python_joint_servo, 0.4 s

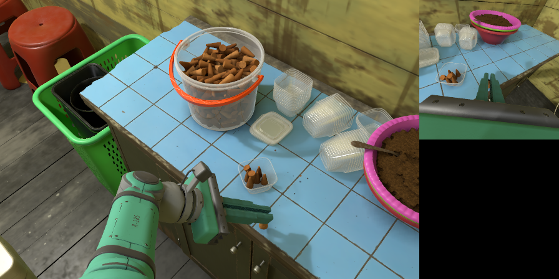R joints -31 88 -127 105 15 -69 -61, 329 664 63, 49 66 -58, 81 -59 0, 6. Camera 537 349 793, -46 42 -79, 73 68 -7
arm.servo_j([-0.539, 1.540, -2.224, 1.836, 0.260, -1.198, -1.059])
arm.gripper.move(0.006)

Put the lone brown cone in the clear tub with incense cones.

arm.servo_j([-0.620, 1.584, -2.148, 1.822, 0.406, -1.294, -1.070])
arm.gripper.move(0.005)
